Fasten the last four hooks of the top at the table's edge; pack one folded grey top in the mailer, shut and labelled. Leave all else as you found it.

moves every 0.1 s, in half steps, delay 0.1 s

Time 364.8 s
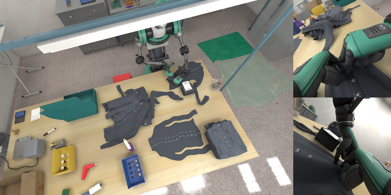C564 R551859476520584450532446422000t521544580i517548624m506543575r490540566l477539560e454841550 L557860471486597519583501555004t515467625i515439625m506456574r490460566l479461560e591817555

R500500500
hold
hold
R499500496505500503500 Lt499503500i500498500
R501502494509500504500 Lt499504500
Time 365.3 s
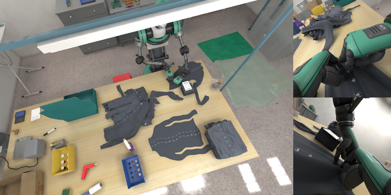C564 R551859476520585451532447422000t521544580i517548625m506543575r490540566l477539560e454841550 L557860471486597519583501555004t515467625i515439625m506456574r490460566l479461560e591817555

R502502493509500504500
R503504495507500504500 L500502502i500499500
R501506498507500502500 L500502502
R500506498
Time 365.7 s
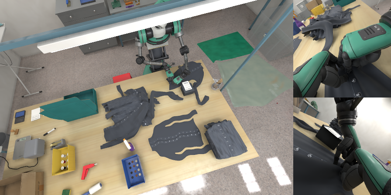C564 R551860475518588455533452419000t521544580i517548625m506543575r490540566l477539560e455840548 L557860471486597519583501555006t515468624i516438625m506456574r490460566l479461560e591817555

R500504500502500501500
L500502500
R501502498
Li499499500
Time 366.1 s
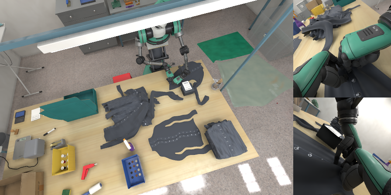C564 R551861475517589457534454418000t521544580i517548625m506543575r490540566l477539560e456839548 L557860471486597519583501555006t515468624i516438625m506456574r490460566l479461560e591817555

R503502495 Lt500504501
R503502495i500501500
R503502495 Lt501504501
R503502495
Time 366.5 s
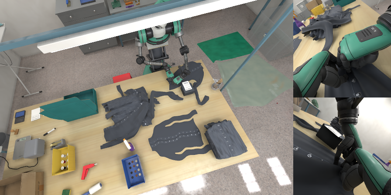C564 R552861475517589457534454418000t521544580i517547624m506543575r490540566l477539560e456839547 L556860471486597519583501555006t515469624i515438625m506456574r490460566l479461560e591817555

Ri500502501
R503502495 Li499499501
hold
hold
